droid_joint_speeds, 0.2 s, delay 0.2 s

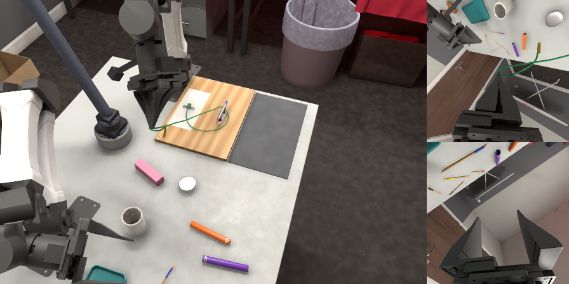R joints -56 -55 164 11 18 -8, 275 -332 929, 94 32 -15, -25 90 35, 75. L joints 68 8 73 53 99 41, 226 -108 1068, 41 -59 -69, 49 79 -38, 0. Camera 528 -484 1573, -26 58 -77, 92 40 0

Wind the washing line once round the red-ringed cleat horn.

[0.00, 0.00, 0.00, 0.00, 0.00, 0.00, 0.00, 0.08, 0.56, -1.06, 0.33, 0.06, -0.14, 1.00]
